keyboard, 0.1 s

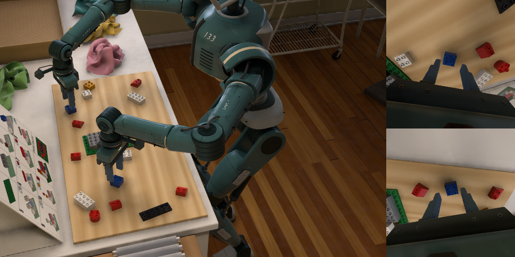R -417 1168 1489, 0 100 0, -57 0 82, 46. L -211 1168 1133, 0 100 0, -40 0 -92, 47. Base. Camera 2035, 2 66 75, 100 -3 0

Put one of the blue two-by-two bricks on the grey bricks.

L> f3
